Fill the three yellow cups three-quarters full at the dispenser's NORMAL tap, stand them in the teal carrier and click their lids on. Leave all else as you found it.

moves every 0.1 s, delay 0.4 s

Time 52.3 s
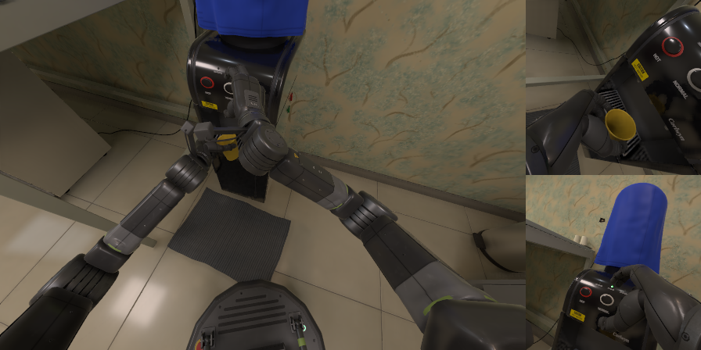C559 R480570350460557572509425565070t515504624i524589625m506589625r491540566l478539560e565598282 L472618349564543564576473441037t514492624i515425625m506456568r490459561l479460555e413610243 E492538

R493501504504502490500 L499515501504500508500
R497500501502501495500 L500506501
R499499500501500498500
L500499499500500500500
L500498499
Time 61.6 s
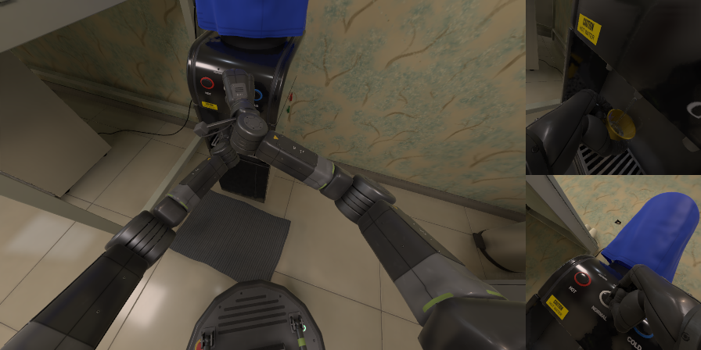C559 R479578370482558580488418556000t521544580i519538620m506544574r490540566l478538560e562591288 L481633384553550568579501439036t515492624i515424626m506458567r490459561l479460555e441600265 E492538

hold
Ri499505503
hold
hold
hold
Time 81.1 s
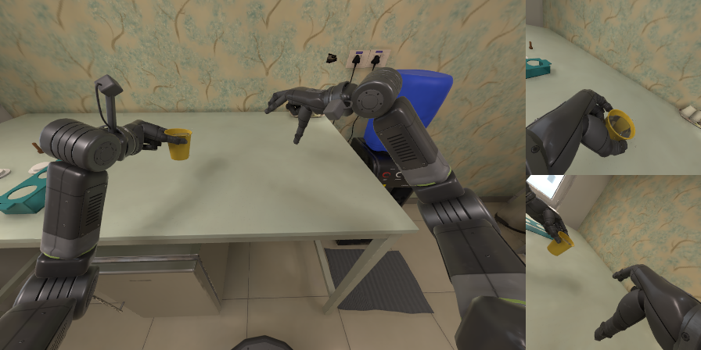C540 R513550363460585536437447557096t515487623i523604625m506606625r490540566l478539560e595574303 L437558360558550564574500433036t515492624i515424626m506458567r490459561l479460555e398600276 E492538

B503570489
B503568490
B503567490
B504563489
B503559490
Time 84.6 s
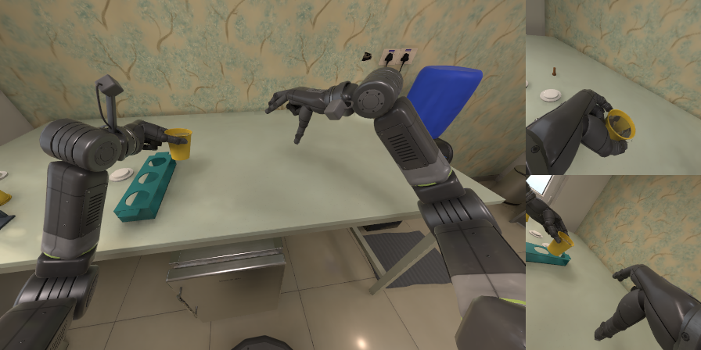C540 R513550363460585536437447557096t515487623i523604625m506606625r490540566l478539560e599574304 L437558360558550564574500433036t515492624i515424626m506458567r490459561l479460555e402600276 E492538

hold
hold
hold
hold
hold
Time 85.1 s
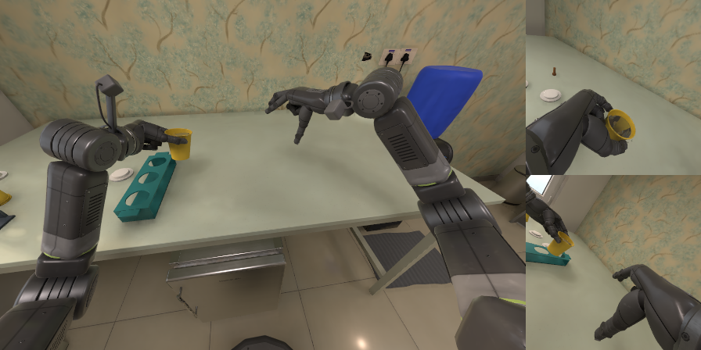C540 R513550363460585536437447557096t515487623i523604625m506606625r490540566l478539560e599574304 L437558360558550564574500433036t515492624i515424626m506458567r490459561l479460555e402600276 E492538

hold
hold
hold
hold
hold
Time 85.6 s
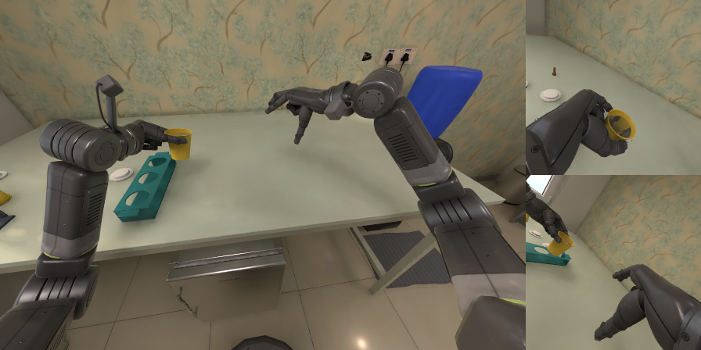C540 R513550363460585536437447557096t515487623i523604625m506606625r490540566l478539560e599574304 L437558360558550564574500433036t515492624i515424626m506458567r490459561l479460555e402600276 E492538

hold
hold
R499499502500499500500t500509501i500496500m500495500 L496499501500501500500
R498499505500498500500t500515501i500491500m500490500 L492500504500503500500
R496500508500497500500t500516501i500490500m500488500 L486502508500506500500
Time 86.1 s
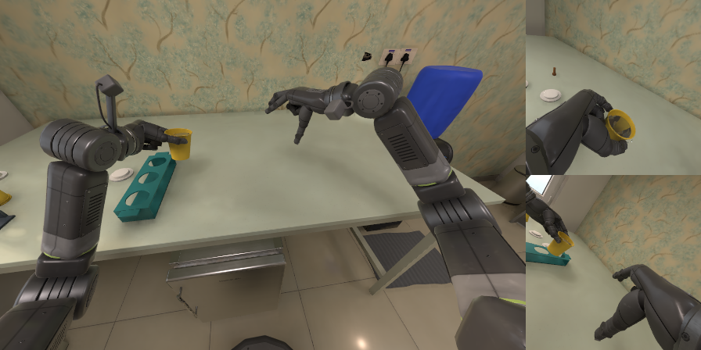C540 R513550363460585536437447557096t515487623i523604625m506606625r490540566l478539560e599574304 L437558360558550564574500433036t515492624i515424626m506458567r490459561l479460555e402600276 E492538

R495500509500497500500t500513500m500488500 L481503511500508500500
R495499512500496500500t500507500i501492499m500488500 L475504514500509499500
R494499514500495500500t500505500i500499500m500498500 L472504517500511499500
R494500516501494500500t500506500i500497500m500499500r500500498l501500498 L468506520499513500500
R493500517501494500500t500501500i500497500m500497500r500499500l501500500 L464506523499515500500
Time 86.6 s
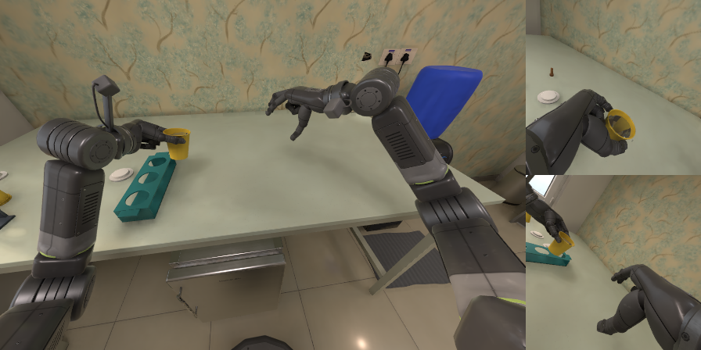C540 R513551365460585534436447555077t515502624i523593626m506596625r490540566l478539560e596574305 L434559362561550561570500429036t515492624i515424626m506458567r490459561l479460555e399600274 E492538

R494500519500494500500t500503500i500498500m500497500r500500499 L461507525500515500500
R493500519500494500500t500502500i500498500m500497500r500500499l500500499 L463508524500515499500
R494500518500494500500t500498500i500498500m500498500r500500501l500500501 L466511522500514499500
R495500517500494500500r500500501 L470513519500512500500
R496499515500495500500m500499500l500500501 L476514516500510500500
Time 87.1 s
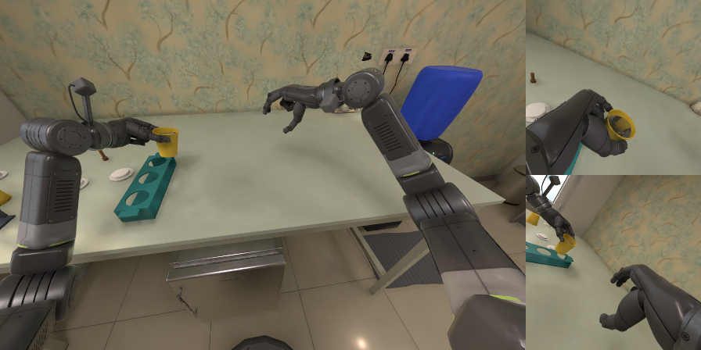C540 R509551373457585531431447549063t515510624i524588625m506588625r490540565l479539559e590573309 L419563372574551545553498415036t515492624i515424626m506458567r490459561l479460555e394594274 E492538

R496499513501495500500 L481513513500508500500
R497500511501496500500 L486512509500506500500
R497499508500497501500 L490511506500504501500
R498499506500498501500 L495509503
R499499504 L498507501500501501500
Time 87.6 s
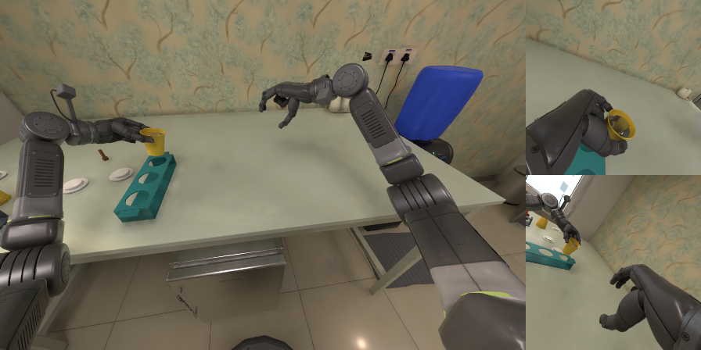C540 R506552382454585526426447542062t515509624i524585625m506585625r490540566l479539560e583571313 L405569381582549528533497406036t515492624i515424626m506458567r490459561l479460555e395583281 E492538

L500504499
hold
hold
hold
hold
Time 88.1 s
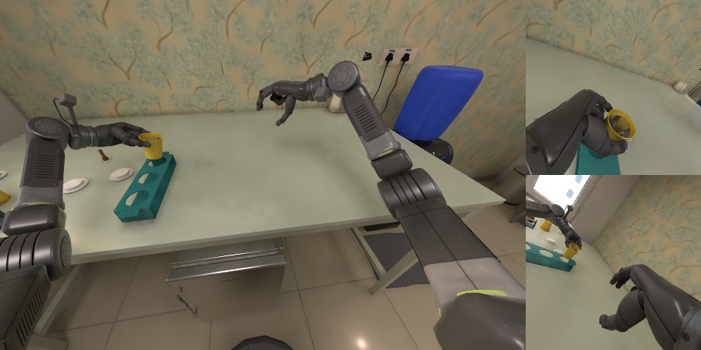C540 R505552386452585524425447538062t515508624i524585625m506585625r490540566l479539560e579570314 L400575384583550523528498404036t515492624i515424626m506458567r490459561l479460555e396580282 E492538

hold
L502497498
R502499498 L503497498
hold
hold
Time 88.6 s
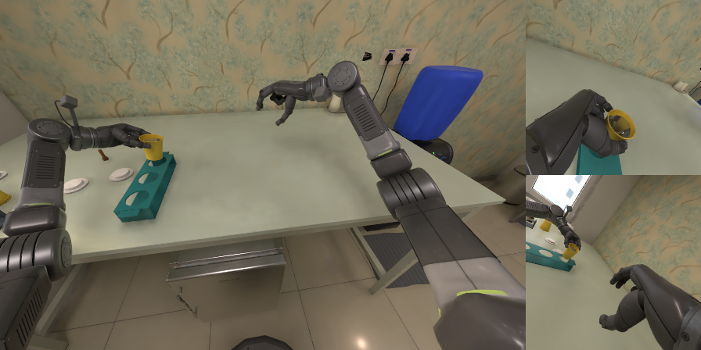C540 R505552386452585524425447538062t515508624i524585625m506585625r490540566l479539560e579570314 L400575384583550523528498404036t515492624i515424626m506458567r490459561l479460555e396580282 E492538

hold
hold
hold
hold
hold
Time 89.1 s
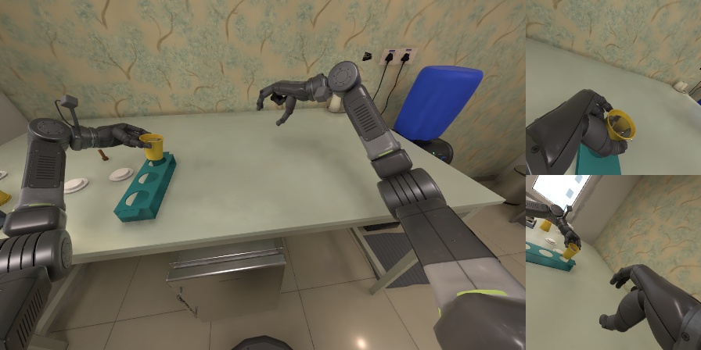C540 R505552386452585524425447538062t515508624i524585625m506585625r490540566l479539560e579570314 L401575384583550523528498404036t515492624i515424626m506458567r490459561l479460555e396581282 E492538

L501504499
L501510499
L500516499
L497517498
L495518497
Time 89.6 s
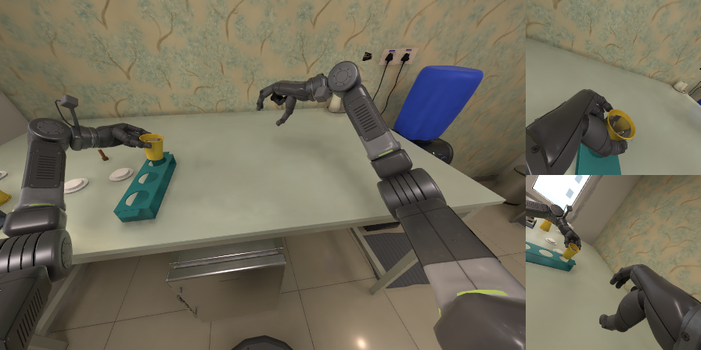C540 R505552386452585524425447538062t515508624i524585625m506585625r490540566l479539560e579570314 L401575384583550523528498404036t515492624i515424626m506458567r490459561l479460555e396581282 E492538

L494518496
L494518496
L495516497
L497514498
L500510498
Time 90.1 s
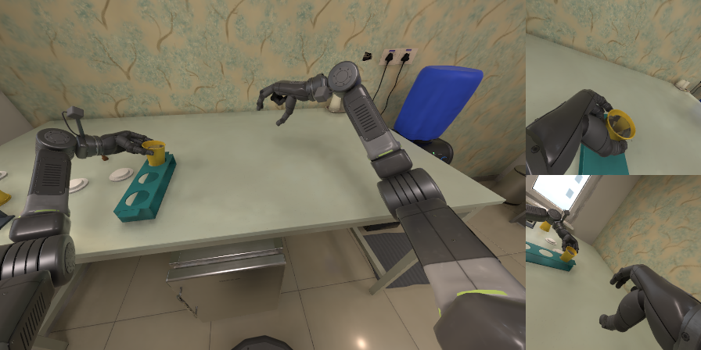C540 R505552386452585524425447538062t515508624i524585625m506585625r490540566l479539560e579570314 L399583383583550523528498404036t515492624i515424626m506458567r490459561l479460555e396585281 E492538

hold
L501501499
hold
hold
hold
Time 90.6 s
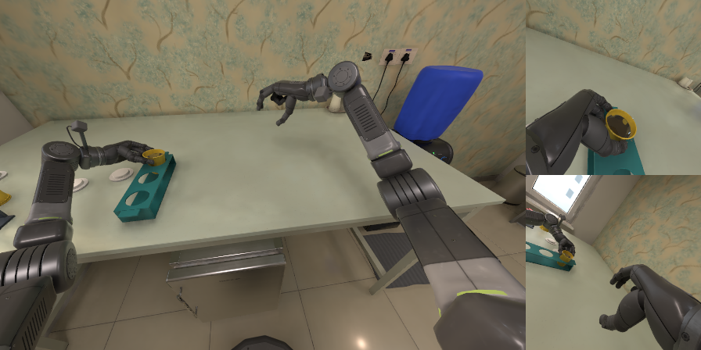C540 R505552386452585524425447538062t515508624i524585625m506585625r490540566l479539560e579570314 L397591383583550523528498404036t516492624i515424626m506458567r490459561l479460555e396587280 E492538

hold
R501499499 Lt499497500i500491500m500500506r500500502l500500502
Lt499503500i500484499
Lt499510500i501476498m500499506
Lt499512500i500485499m500498503r499500502l500500502
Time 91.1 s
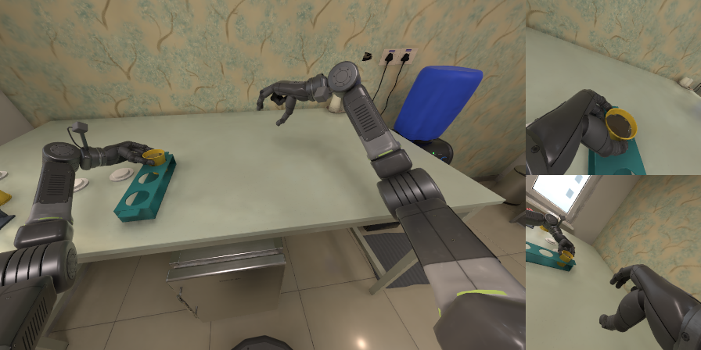C540 R505552386452585524425447538062t515508624i524585625m506585625r490540566l479539560e579570314 L397591383583550523528498404037t516493624i515424626m506458567r490459561l479460555e396587280 E492538

Lt500508500i500495500
Lt500502500m500499502r500500502
Lt500499500i500503501l500501501
Lm500499501r500501501
Lt500499500r500501501
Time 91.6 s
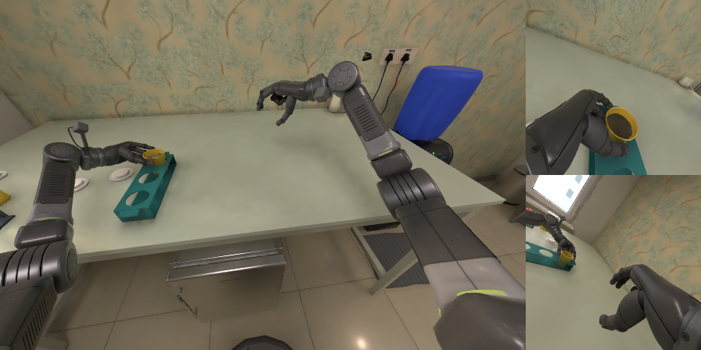C540 R505552386452585524425447538062t515508624i524585625m506585625r490540566l479539560e579570314 L397591383583550523528498404058t515502624i515401624m506457573r490459564l478460558e396587280 E492538

hold
L499498498l501500500
L491494495
L482488493
L475483492m500501500
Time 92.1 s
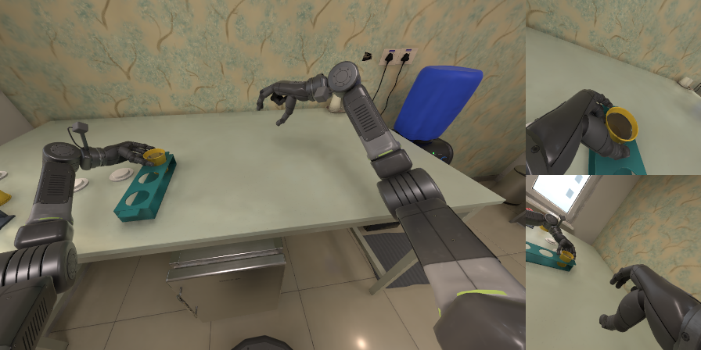C540 R505552386452585524425447538062t515508624i524585625m506585625r490540566l479539560e579570314 L397591383583550523528498404057t515502624i515405626m506456575r490460566l478461559e396587280 E492538

L473477491
L473466490
L479460490500498500500
L496465489500496500500
L515478488500494500500
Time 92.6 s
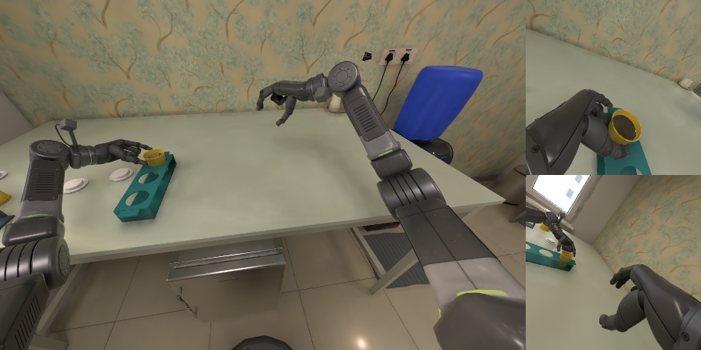C540 R505552386452585524425447538062t515508624i524585625m506585625r490540566l479539560e579570314 L390587381583550523528498404057t515502624i515405626m506456575r490460566l479461559e393580280 E492538

L524483487500493500500
L530484486501491500500
L540485483501489500500e497532479
L550487481501487500500
L556486479501486500500
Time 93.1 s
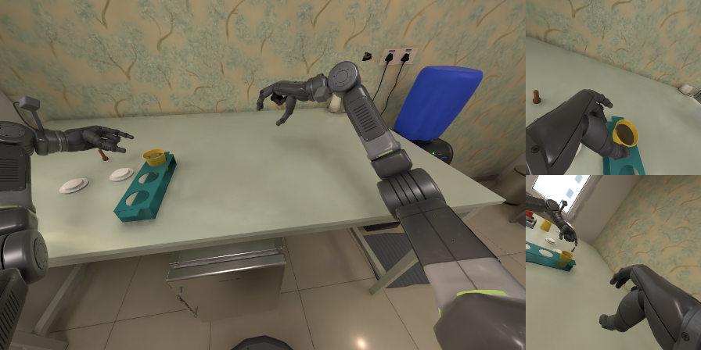C540 R505552386452585524425447538062t515508624i524585625m506585625r490540566l479539560e579570314 L386572376582550528534498406056t515502624i515405626m506457575r490460566l479461559e390582276 E492538

L557485479501486500500
L558485479500486500500
L558485480500486500500
L556486480500486500500
L551487482501488500500
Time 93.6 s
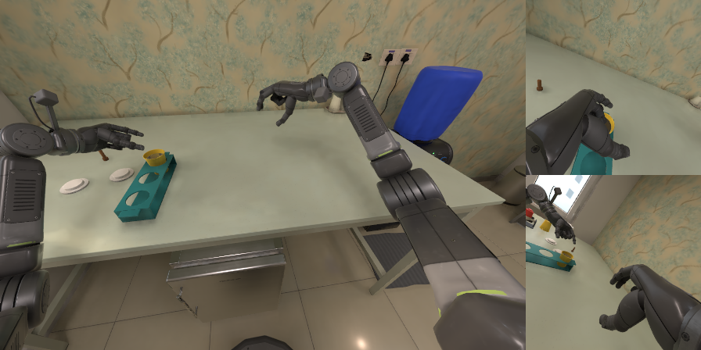C540 R505552386452585524425447538062t515508624i524585625m506585625r490540566l479539560e579570314 L407566369573550546553499415056t515502624i515405626m506457575r490460566l479461559e390597267 E492538

L539489485501490500500
L525492490501493500500
L512495495
L503498498
hold
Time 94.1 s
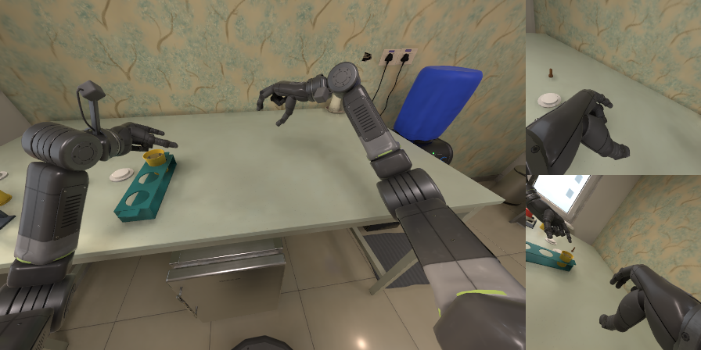C540 R505552386452585524425447538062t515508624i524585625m506585625r490540566l479539560e579570314 L433560360560550562572500430056t515502624i515405626m506457575r490460566l479461559e398599273 E492538

hold
hold
hold
hold
L500500499
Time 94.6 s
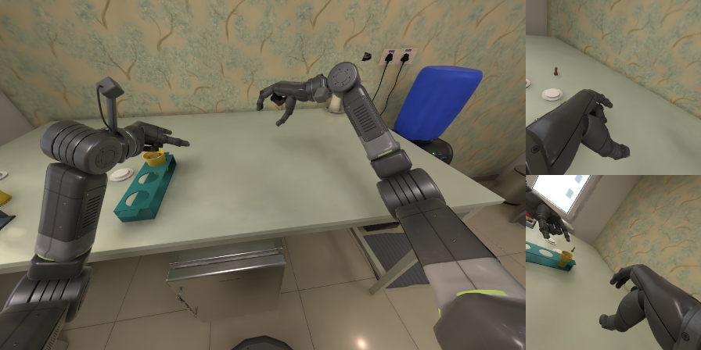C540 R505552386452585524425447538062t515508624i524585625m506585625r490540566l479539560e579570314 L438559359557550565575500434056t515502624i515405626m506457575r490460566l479461559e399599275 E492538

hold
hold
hold
Re502496501
Re509490499
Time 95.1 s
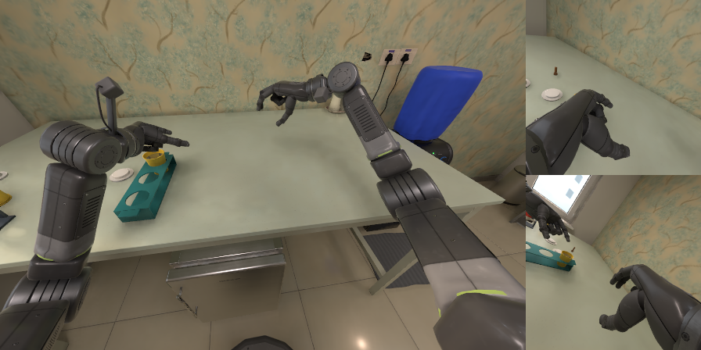C540 R505552386452585524425447538062t515508624i524585625m506585625r490540566l479539560e579570314 L437559359558550565575500433056t515502624i515405626m506457575r490460566l479461559e399599275 E492538

Re514484498
Re516480497
Re514481497
Re514479496
Re512479496
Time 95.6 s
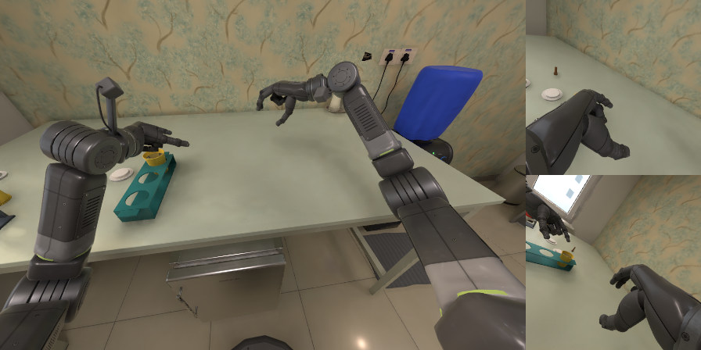C540 R505552386452585524425447539062t515508624i524585625m506585625r490540566l479539560e582566313 L437559359558550565575500433056t515502624i515405626m506457575r490460566l479461559e399599275 E492538

Re510481496
hold
hold
hold
hold
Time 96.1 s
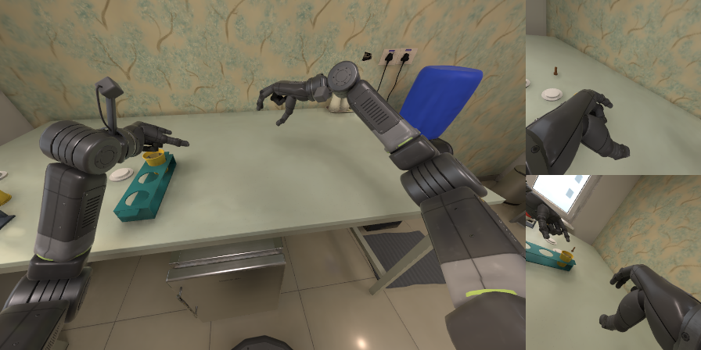C540 R505552386452585524425447539062t515508624i524585625m506585625r490540566l479539560e589557311 L437559359558550565575500433056t515502624i515405626m506457575r490460566l479461559e399599275 E492538

B501505506
B503516519
B506530535
B507543549
B508552559
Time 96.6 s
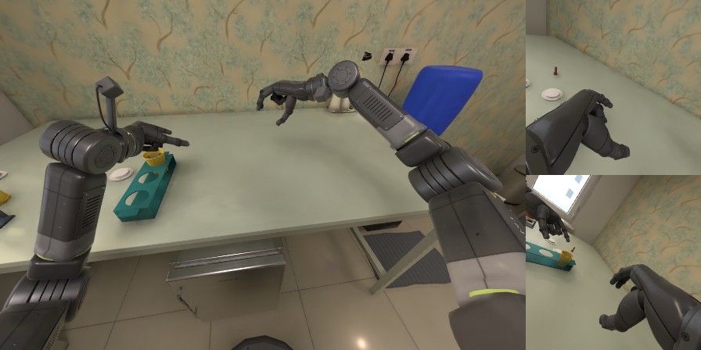C540 R505552386452585524425447538062t515508624i524585625m506585625r490540566l479539560e589556311 L437559359558550565575500433056t515502624i515405626m506457575r490460566l479461559e399599274 E492538

B509559567
B510561570
L503497497500500500500 B509560568
B508555563
B507547555
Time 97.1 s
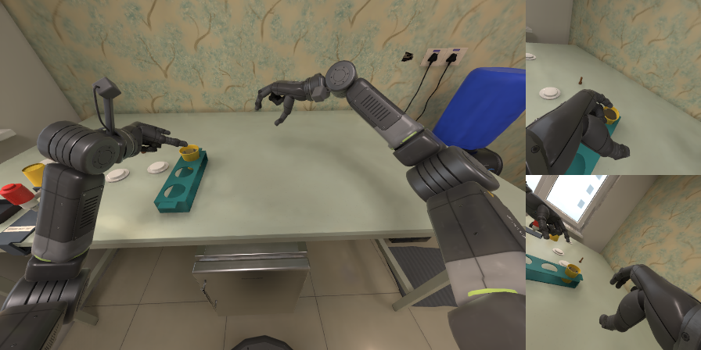C540 R504552386452585524425447538062t515508624i524585625m506585625r490540566l479539560e582555313 L436559359558550565575500434056t515502624i515405626m506457575r490460566l479461559e393599271 E492538

B506537544
R506499499500500500500 B505525530
B503511513
B505506509
B513512520
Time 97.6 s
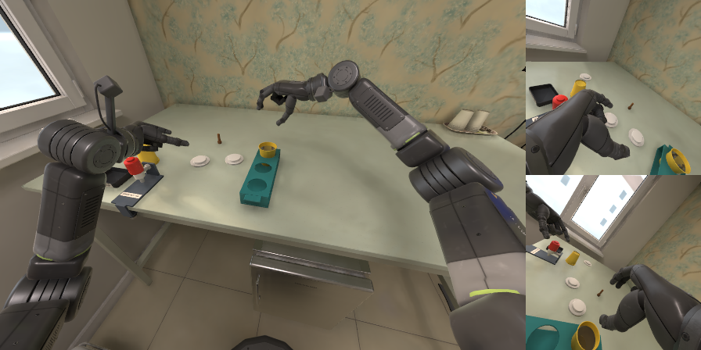C540 R505552386453585524424447538062t515508624i524585625m506585625r490540566l479539560e588556312 L438559358558550565575500433056t515502624i515405626m506457575r490460566l479461559e398599273 E492538

B523523537
B532533551
B539541562
B542546569
B543547572
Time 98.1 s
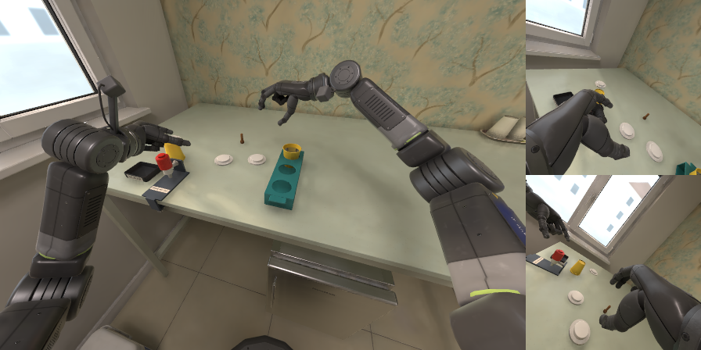C540 R505551387452584524425446538062t515508624i524585625m506585625r490540566l479539560e583556316 L437557359557550565575501433056t515502624i515405626m506457575r490460566l479461559e394599276 E492538

B542545570
B538540563
B532534553
B525526541
B516516525
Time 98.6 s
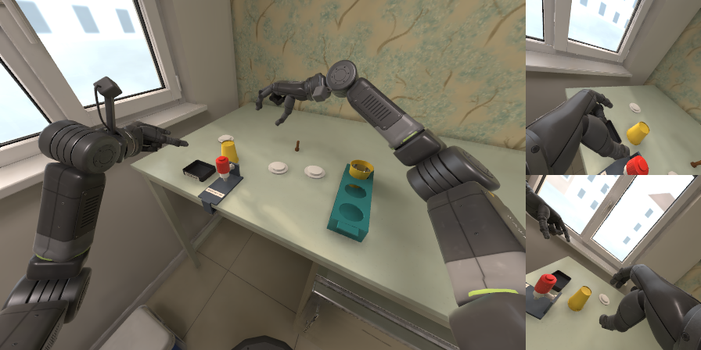C540 R505552386453585523424447538062t515508624i524585625m506585625r490540566l479539560e585555314 L437559359558550565575500434056t515502624i515405626m506457575r490460566l479461559e396599273 E492538

hold
hold
hold
hold
hold
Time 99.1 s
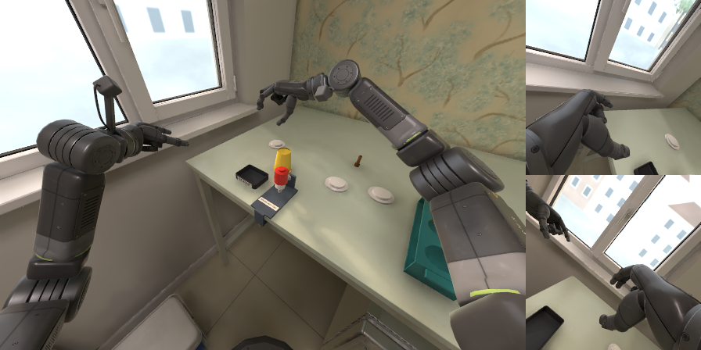C540 R506552385453585524424448538062t515508624i524585625m506585625r490540566l479539560e592555309 L438559358558550564575499433056t515502624i515405626m506457575r490460566l479461559e401599274 E492538

hold
hold
hold
hold
hold
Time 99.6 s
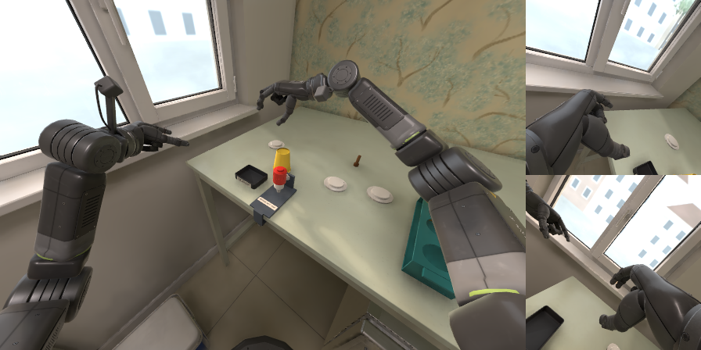C540 R505552387453585524424447538062t515508624i524585625m506585625r490540566l479539560e589556312 L437559359557550565575500434056t515502624i515405626m506457575r490460566l479461559e399599275 E492538

hold
R501502500498503499500
R502506500496507497500
R505509499495511495500
R507511499493514494500
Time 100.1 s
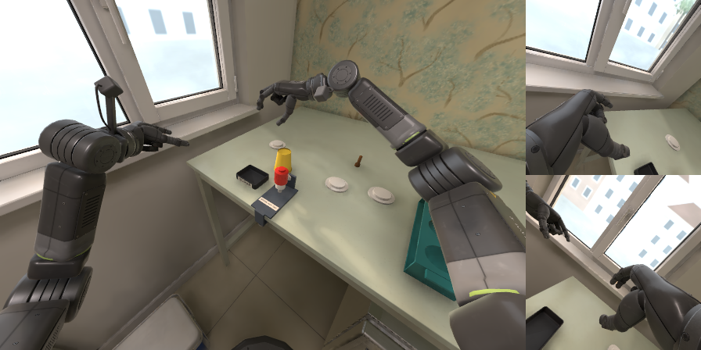C540 R505552386453585524424447538062t515508624i524585625m506585625r490540566l479539560e589555311 L437559359558550565575500434056t515502624i515405626m506457575r490460566l479461559e399599275 E492538

R508513499492516494500
R508515500492516494500
R508514500492516493500
R507514501491516493500
R507514500491516493500
